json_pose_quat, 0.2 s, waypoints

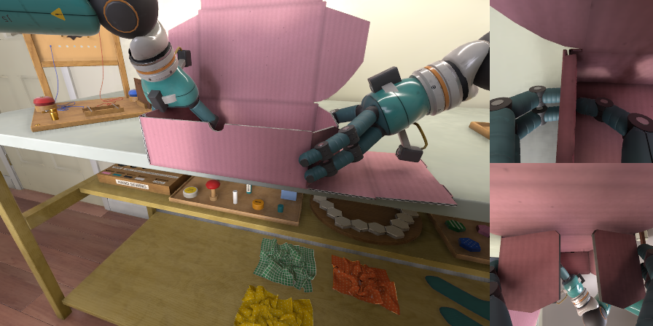R 520 33 816, -6 87 -50, -100 -7 -1, 126, tips 0 -89 137, 12 85 140, -12 88 137. L 574 253 793, 55 2 -83, -2 -100 -4, 8, tips 0 12 128, 12 -12 129, -12 -12 129. Base. Head 17 25. Camera 182 26 936, 86 26 -43, 29 -96 0
{"right": {"position": [0.520, 0.033, 0.816], "rotation": [0.345, -0.634, 0.588, 0.365], "gripper": 0.126, "thumb": [0.000, -0.089, 0.137], "index": [0.012, 0.085, 0.140], "middle": [-0.012, 0.088, 0.137]}, "left": {"position": [0.574, 0.253, 0.793], "rotation": [0.014, -0.957, 0.016, -0.289], "gripper": 0.008, "thumb": [0.000, 0.012, 0.128], "index": [0.012, -0.012, 0.129], "middle": [-0.012, -0.012, 0.129]}, "base": [0.000, 0.000, 0.000], "head": [0.296, 0.445]}

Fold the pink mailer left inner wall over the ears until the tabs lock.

{"right": {"position": [0.520, 0.034, 0.816], "rotation": [0.341, -0.633, 0.590, 0.369], "thumb": [0.000, -0.086, 0.138], "index": [0.012, 0.083, 0.141], "middle": [-0.012, 0.086, 0.138]}, "left": {"position": [0.573, 0.253, 0.779], "rotation": [0.014, -0.954, 0.017, -0.298], "gripper": 0.004, "thumb": [0.000, 0.011, 0.128], "index": [0.012, -0.009, 0.129], "middle": [-0.012, -0.010, 0.129]}, "head": [0.294, 0.445]}
